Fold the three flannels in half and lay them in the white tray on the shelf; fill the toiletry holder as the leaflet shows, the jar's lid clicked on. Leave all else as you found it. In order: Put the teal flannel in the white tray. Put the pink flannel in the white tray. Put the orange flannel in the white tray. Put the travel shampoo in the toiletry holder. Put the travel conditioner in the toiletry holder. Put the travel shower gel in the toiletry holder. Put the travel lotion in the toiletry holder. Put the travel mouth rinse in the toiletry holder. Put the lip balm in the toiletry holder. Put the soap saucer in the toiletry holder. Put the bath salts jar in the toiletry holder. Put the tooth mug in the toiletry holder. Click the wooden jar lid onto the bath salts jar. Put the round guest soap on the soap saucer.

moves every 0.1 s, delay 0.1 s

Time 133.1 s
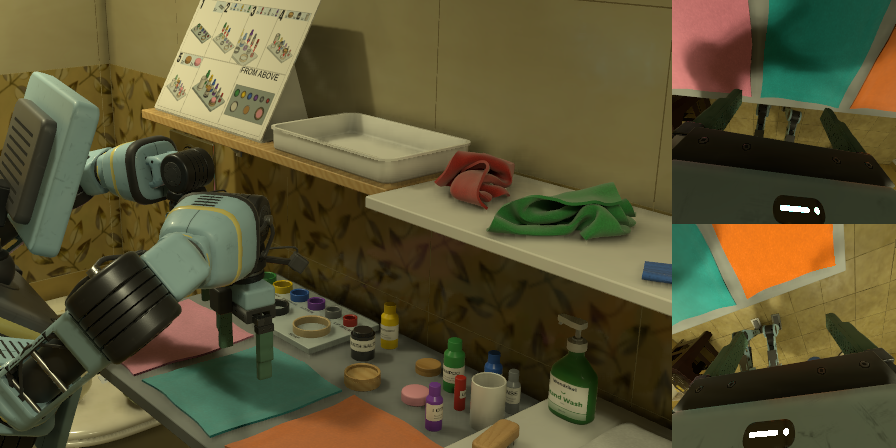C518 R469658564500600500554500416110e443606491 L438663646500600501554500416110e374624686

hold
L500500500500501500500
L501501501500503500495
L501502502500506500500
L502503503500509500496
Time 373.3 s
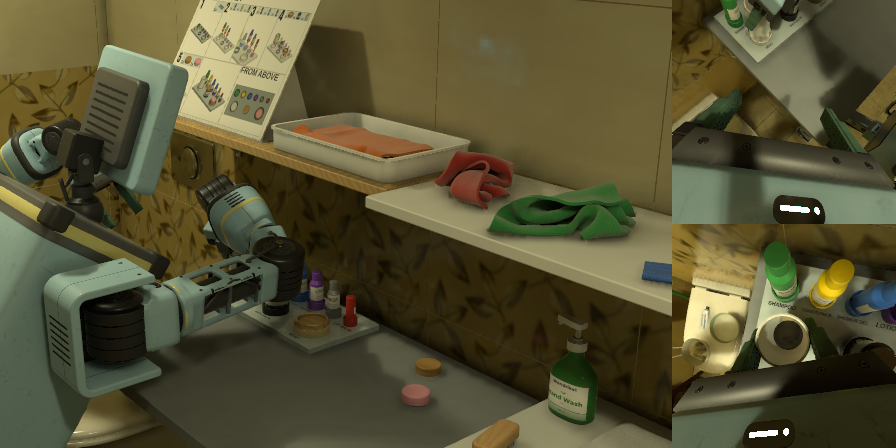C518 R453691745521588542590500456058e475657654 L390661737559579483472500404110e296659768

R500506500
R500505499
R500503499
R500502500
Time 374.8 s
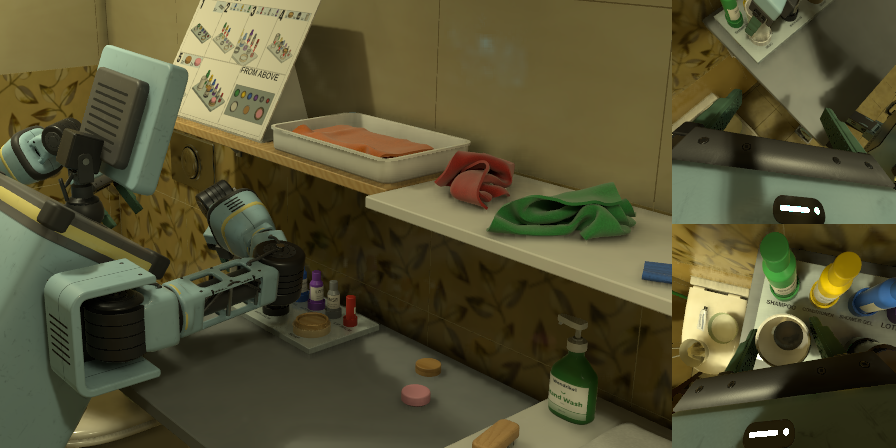C518 R453694745521588542590500456069e475659654 L390660737559579483472500404110e296659768

R496494492
R494488487e505491495
R493484481e508488491
R494483476
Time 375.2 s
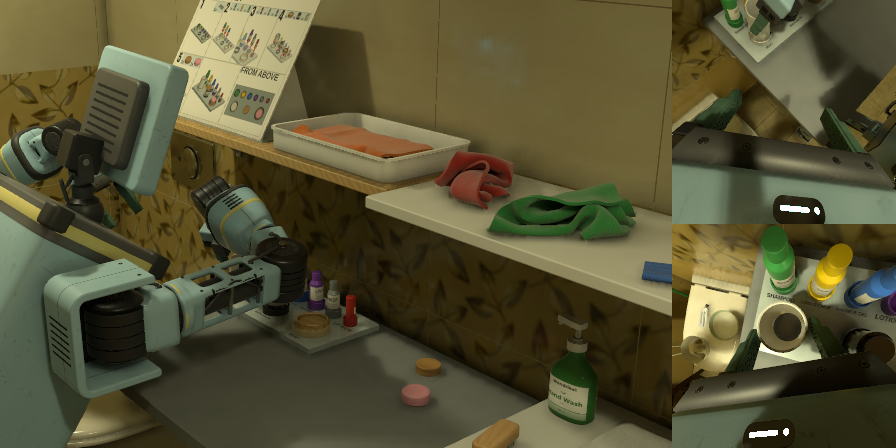C518 R451690741521588542590500456069e477657653 L390661737559579483472500404110e296659768

R497484472499501501500
R505487467498503501500
R513492462497504501500
R520495458496504502500
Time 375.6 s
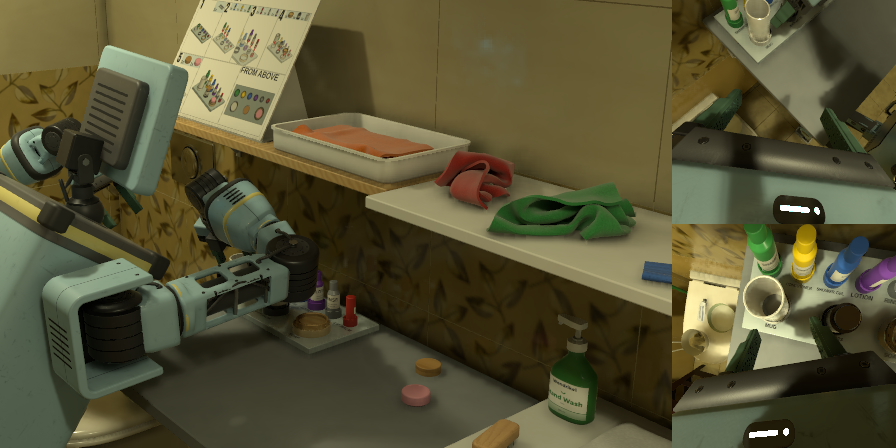C518 R451683727522589541588500453069e482654646 L390660737559579483472500404110e296659768

R524497457496505502500e521500465
R529499459497506502500e520500462
R532501462497506502500e518503461
R536502465497506502500e515503461
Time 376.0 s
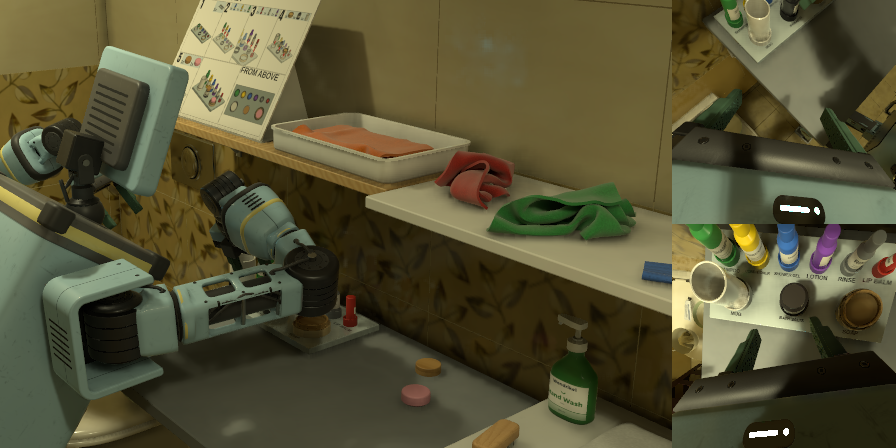C518 R462682709522591535585500447069e491654631 L390661737559579483472500404110e297660768

R538503467497506501500
R539504468498506501500
R539504468498506501500
R540504468498507501500
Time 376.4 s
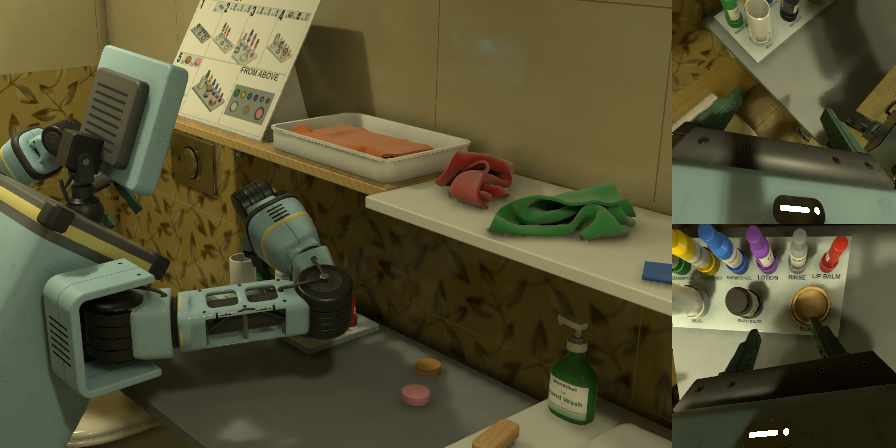C518 R479684694523593530579500439069e497656613 L390661737559579483472500404110e296659768

R539503469499507501500
R538503469499506501500e502502462
R539504470498506501500e500500466
R539505472498506501500e499503469
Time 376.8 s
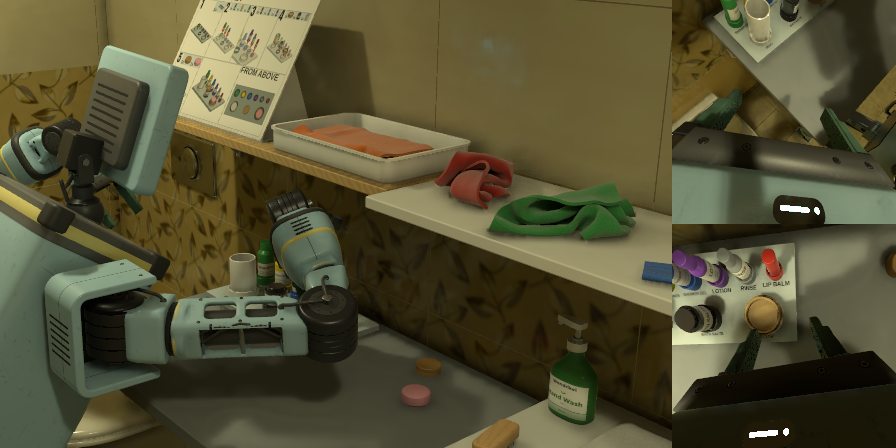C518 R496685680524593526573501432069e499658596 L390661737559579483472500404110e296659768

R537506474499506501500e498503473
R536507477499506500500
R537507479499505500500
R536508479499505500500
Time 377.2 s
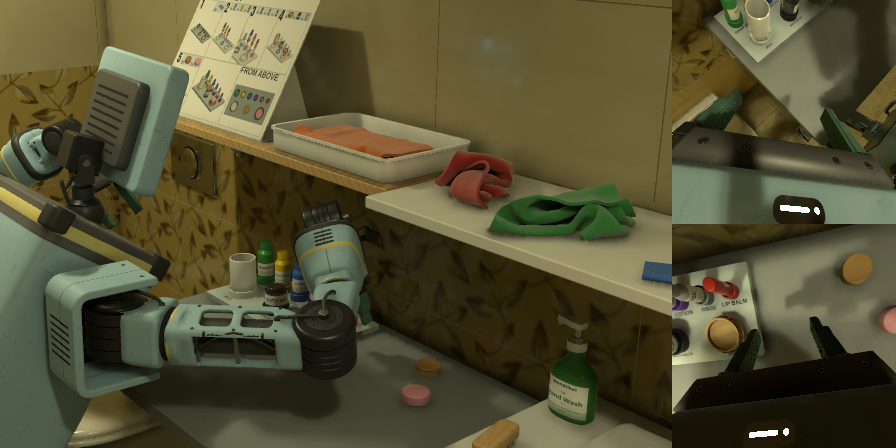C518 R513688669525594522567500426069e498659584 L390660737559579483472500404110e297660768

R536508479499505500500
R536507480499505500500
R536507480500505501500
R534507481500505501500e498499492
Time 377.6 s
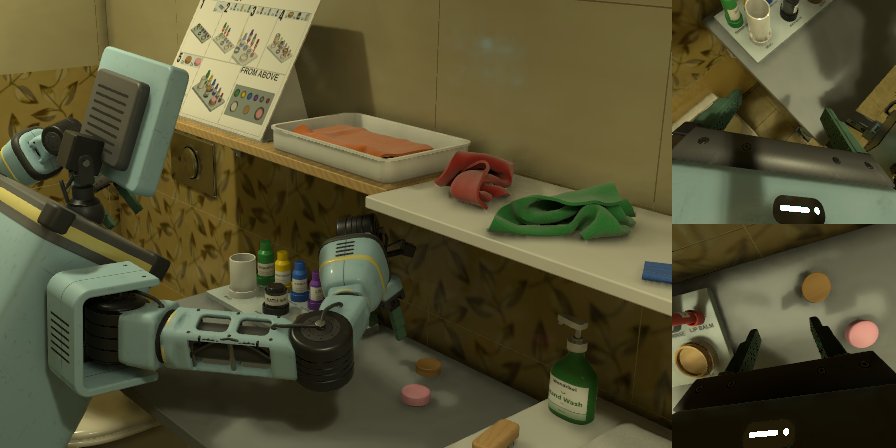C518 R529691660525595519561500421069e497661578 L390660737559579483472500404110e297660768

R531507483499505500500
R523505487499504500500
R515504491
R508501496500501499500
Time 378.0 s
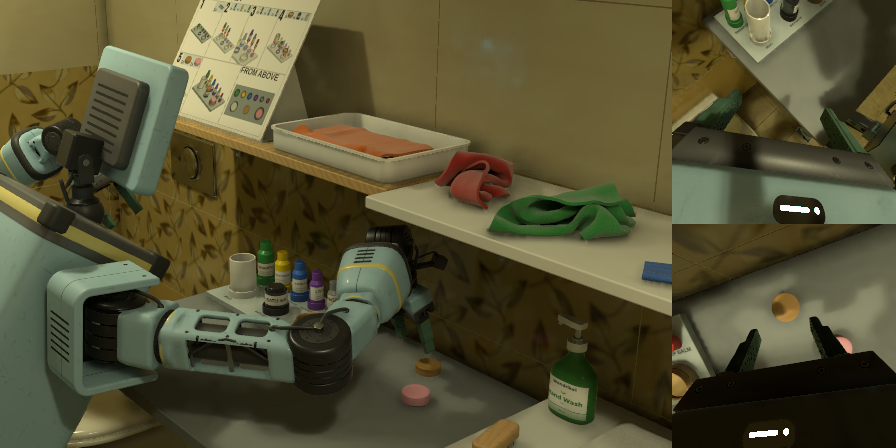C518 R541694653525595517556500417069e496661575 L390661737559579483472500404110e297660768

hold
hold
R501503502
R503508503500500500497
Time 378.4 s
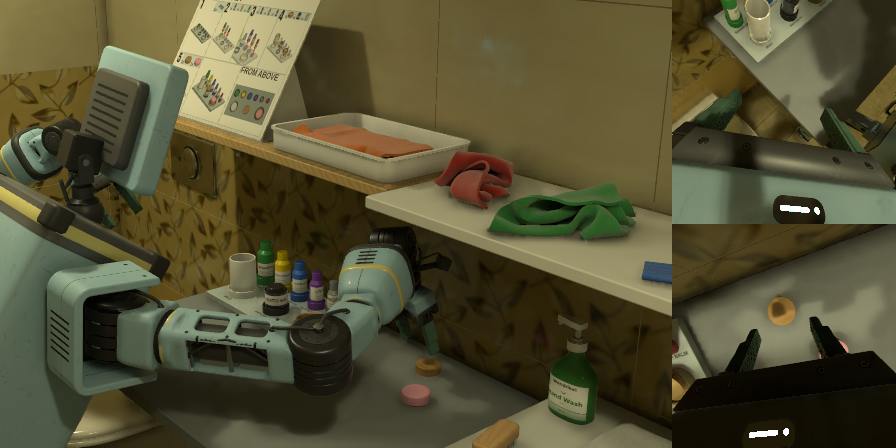C518 R542694652526595517555500417069e496661575 L390661737559579483472500404110e297660768

R506513506500500500497
R508517507
R507518507
R506517505
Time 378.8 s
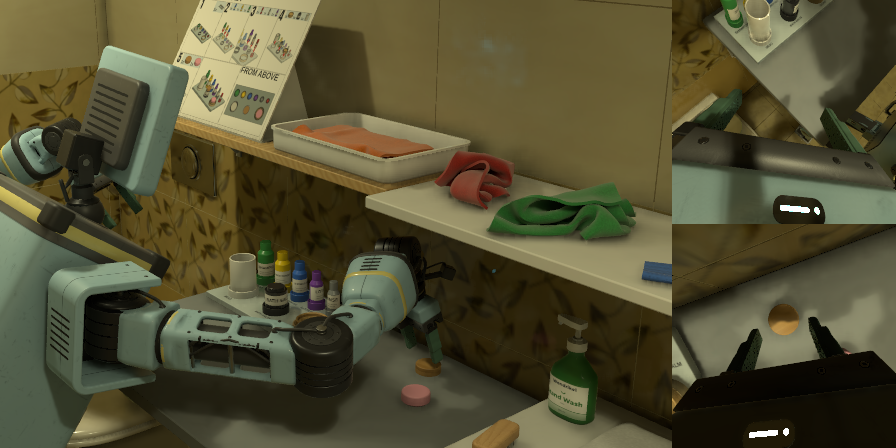C518 R545701655526595517555500417066e496663577 L390661737559579483472500404110e297660768

R504515504
R503514502
R503510502
R502506501
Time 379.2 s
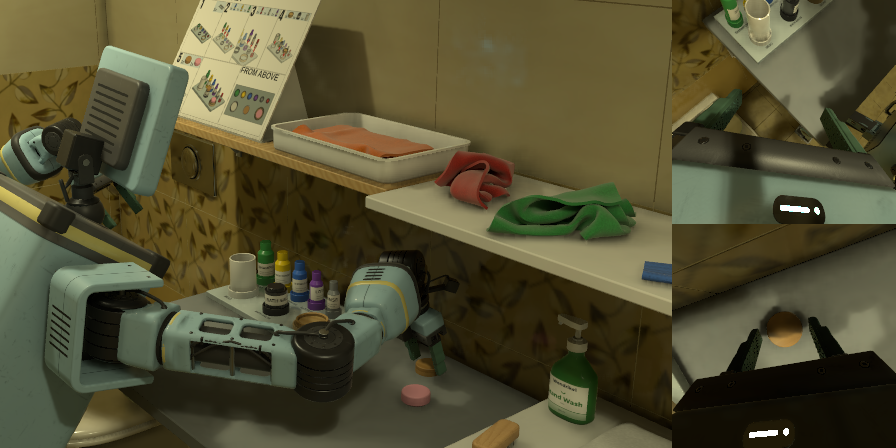C518 R547707656526595517555500417066e497666579 L390660737559579483472500404110e297660768

R501503500
hold
hold
R500500500500500500460
R500500500500500500460
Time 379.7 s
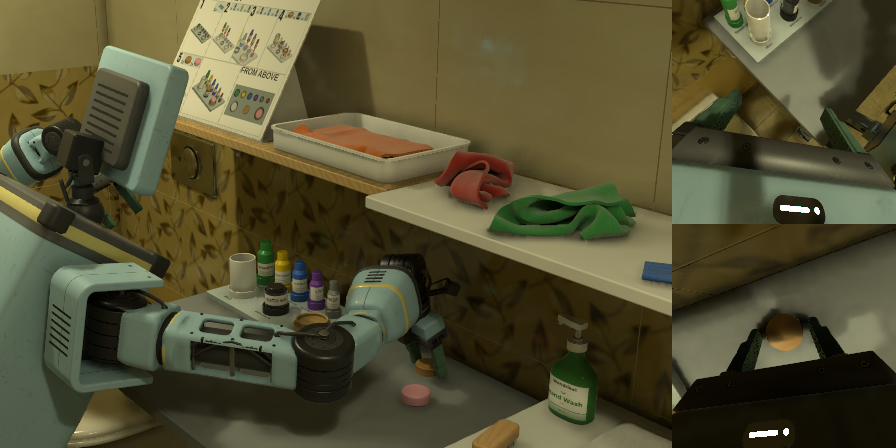C518 R547708656526595517555499417066e497667580 L390660737559579483472500404110e297660768

R500500500500500500460
R500500500500500500460
R500500500500500500490
R500500500500500500490
R500500500500500500490
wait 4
R499496500
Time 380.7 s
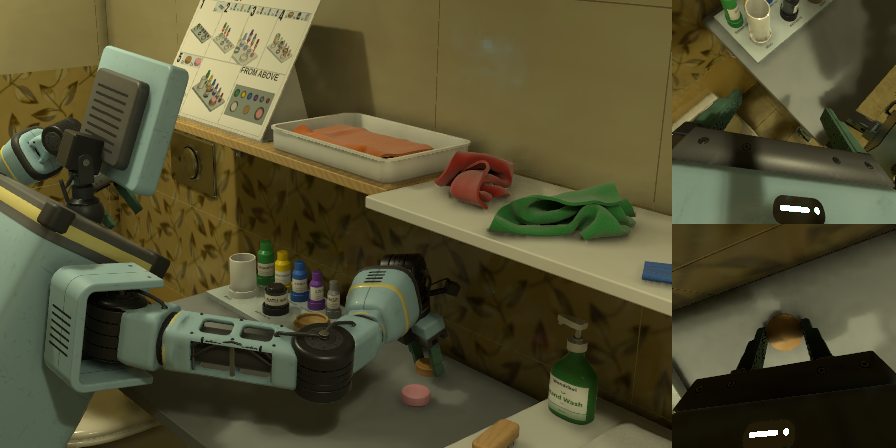C518 R547708656526595517555499417048e497667580 L390661737559579483472500404110e297660768

R498491501
R496485502e501490501
R492481503e501490501
R486478507500499500500e501493503
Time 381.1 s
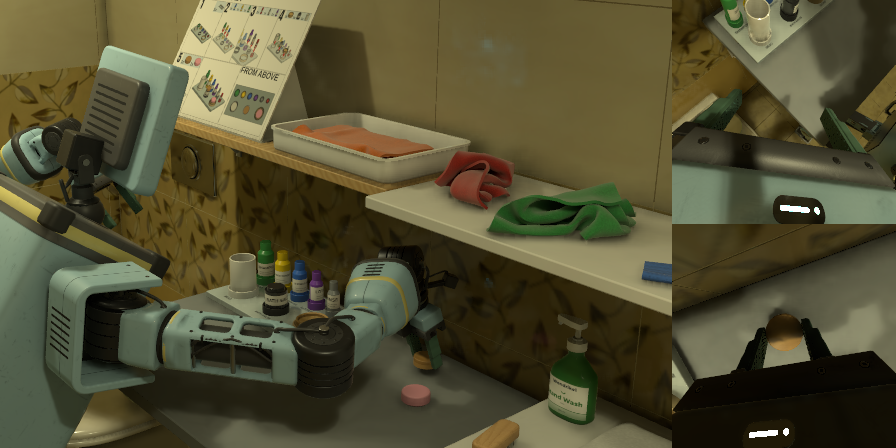C518 R546703657526595517555499417048e497665580 L390660737559579483472500404110e297660768

R478479512500497500500e501494504
R470482518500496500500e502492508
R464484522500496500500
R461485523500496500500
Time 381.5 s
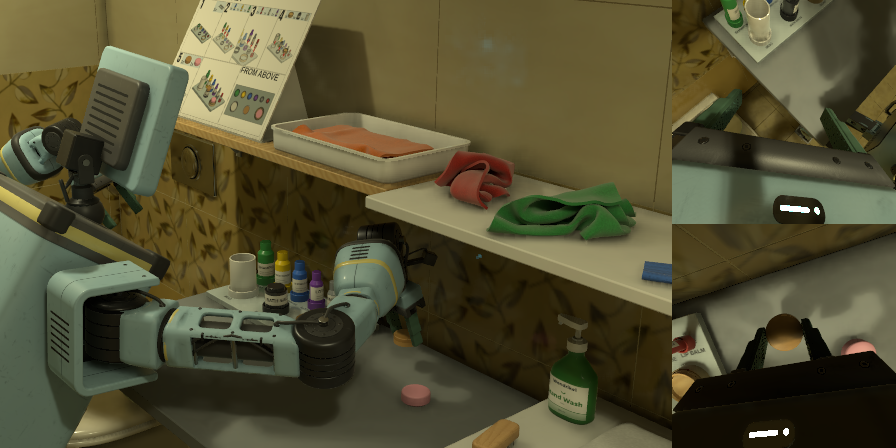C518 R535695663526595518559499419048e497662581 L390661737559579483472500404110e297660768

R461485524500495500500
R461485524500495501500
R462486525500495501500
R463490527500495500500e501493525
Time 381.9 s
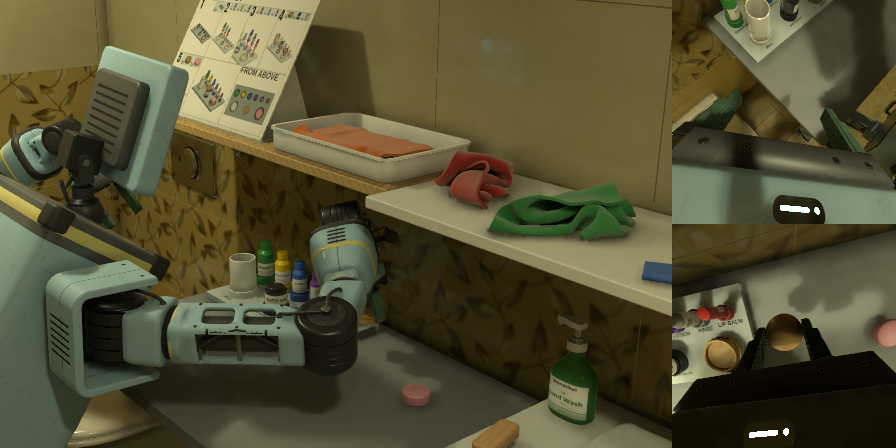C518 R517688674525595520564499424048e498660589 L390661737559579483472500404110e297660768

R464493529500496500500e500492529
R464496531500496500500e499495532
R465498533500495501500e498497534
R466499534500495501500
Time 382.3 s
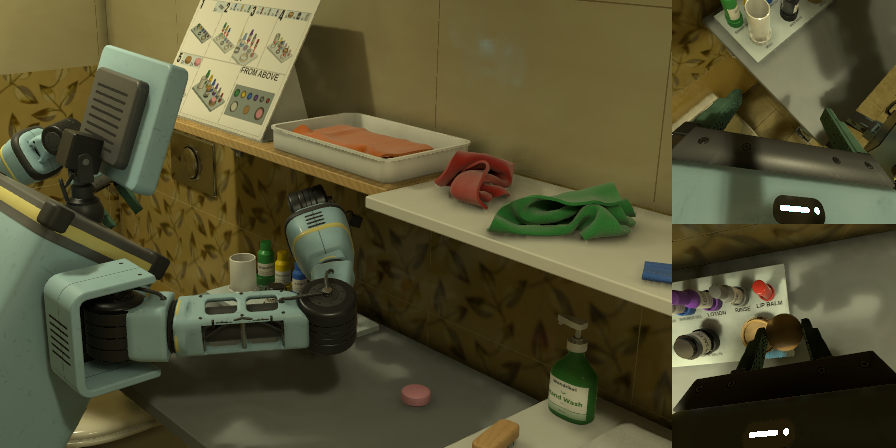C518 R501685687523595521570499428048e498657601 L390661737559579483472500404110e296659768

R466499534500495500500
R466499534500495499500
R467499534500496500500
R468500533501496500500e488495535
